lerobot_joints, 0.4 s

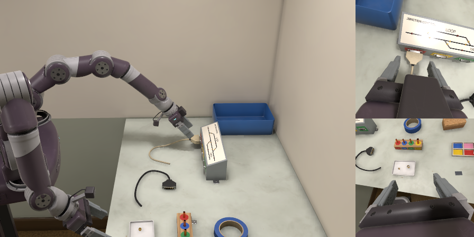R joints 74 2 40 125 88 41 20, 273 -401 151, 67 5 -74, 5 -100 -2, 94. L joints -2 52 23 59 47 11 -56, 702 139 91, 61 -15 -78, -24 -97 0, 74. Torso joints 699. Base. Camera 270 -1198 958, 24 83 -50, 96 -27 0
{"right_j1.pos": 74.3, "right_j2.pos": 2.2, "right_j3.pos": 40.5, "right_j4.pos": 125.0, "right_j5.pos": 87.5, "right_j6.pos": 41.3, "right_j7.pos": 20.4, "right_grip.pos": 100, "left_j1.pos": -1.7, "left_j2.pos": 51.6, "left_j3.pos": 23.3, "left_j4.pos": 59.4, "left_j5.pos": 47.5, "left_j6.pos": 10.5, "left_j7.pos": -56.2, "left_grip.pos": 79, "t1.pos": 699.5, "forward.pos": 0.0, "left.pos": 0.0, "turn_left.pos": 0.0}

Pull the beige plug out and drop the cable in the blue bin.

{"right_j1.pos": 74.3, "right_j2.pos": 2.2, "right_j3.pos": 40.5, "right_j4.pos": 125.0, "right_j5.pos": 87.6, "right_j6.pos": 41.3, "right_j7.pos": 20.4, "right_grip.pos": 100, "left_j1.pos": -1.8, "left_j2.pos": 53.9, "left_j3.pos": 22.8, "left_j4.pos": 57.4, "left_j5.pos": 47.4, "left_j6.pos": 10.6, "left_j7.pos": -56.2, "left_grip.pos": 79, "t1.pos": 699.4, "forward.pos": 0.0, "left.pos": 0.0, "turn_left.pos": 0.0}
